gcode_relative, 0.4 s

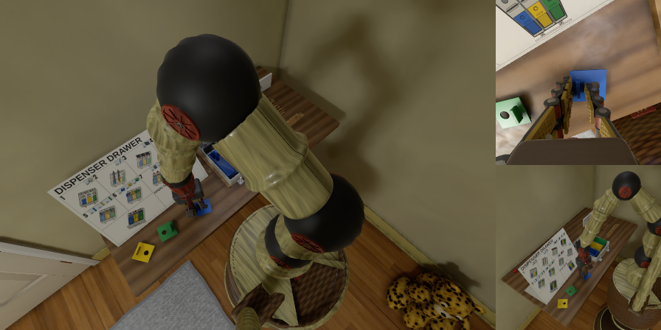R 360 110 35, -1 0 -100, -39 -92 1, 20. Base. Camera 25 150 860, 36 -32 -87, -66 -75 0

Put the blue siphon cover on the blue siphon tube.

G91 G1 X-0.2 Y-0.3 Z-0.7 A0.0 B0.0 C0.0 S0.2
